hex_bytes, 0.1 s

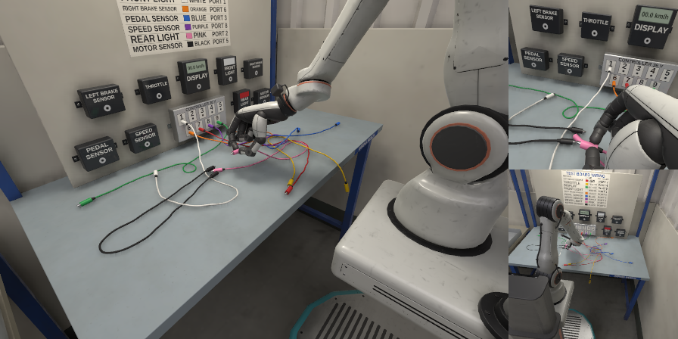R -58 349 676, -41 87 -27, -67 -9 73, 0, tips 25 53 154, 26 79 156, 9 65 88, -15 61 78, -32 60 71. Base. Camera 422, -1 52 86, 100 2 0

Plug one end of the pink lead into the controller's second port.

80F8CC79C7927FA967FF18038197F48067E77F4800800800800800800800800800800800800
